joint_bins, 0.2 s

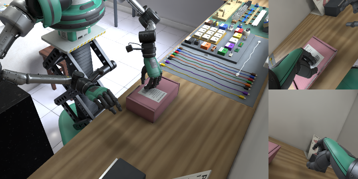R joints 17 68 -66 126 -60 -71 120, 443 -232 887, 79 -2 -61, 60 -17 78, 32, tips 15 14 125, 15 79 126, 6 43 74, -10 40 66, -22 40 59. L joints 45 27 -58 108 37 -84 46, 427 -3 855, -27 -4 -96, -92 32 24, 13, tips 15 -33 124, 21 -61 125, 4 -60 125, -12 -61 122, -28 -63 109. Torso joints 278. Base. Camera 846 -684 1535, -43 61 -67, 81 59 2

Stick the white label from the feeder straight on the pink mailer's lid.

128 128 128 128 128 128 128 85 128 128 128 128 128 128 128 128 128 128 128 128 128 128 128 133 113 123 119 123 124 132 35 128 128 128 128 128 128 128 127 128 128 128 128 128 128 128 128 128 128 128
